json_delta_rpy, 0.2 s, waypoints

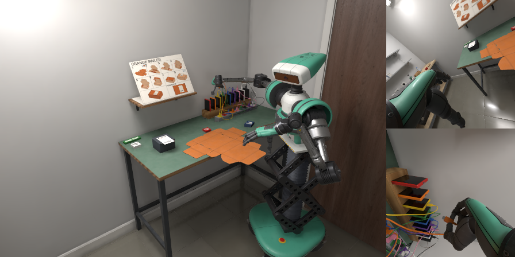R 338 -670 1137, -64 -56 -52, 60 -79 12, 1, tips 19 35 106, 19 58 107, 6 45 63, -10 43 56, -22 42 51. L 370 341 1129, 24 -13 -96, -84 46 -27, 96, tips 15 12 123, 21 -106 124, 4 -106 125, -13 -107 122, -28 -104 102. Base. Camera 778 1450 1763, -9 -90 -42, -99 11 -4

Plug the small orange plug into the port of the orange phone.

{"right": {"position": {"x": 10.9, "y": -17.4, "z": -16.4}, "rotation": {"roll": 0.6, "pitch": 6.9, "yaw": -5.1}, "thumb": {"thumb_x": 1.0, "thumb_y": 11.5, "thumb_z": -4.9}, "index": {"index_x": 1.8, "index_y": -10.5, "index_z": -5.9}, "middle": {"middle_x": 0.0, "middle_y": -0.2, "middle_z": 0.1}, "ring": {"ring_x": -0.2, "ring_y": 0.2, "ring_z": 0.0}, "little": {"little_x": 0.6, "little_y": -0.5, "little_z": 0.2}}, "left": {"position": {"x": -0.2, "y": 0.4, "z": -0.1}}, "base": {"forward": 0.0, "left": -0.1, "turn_left": 0.0}}
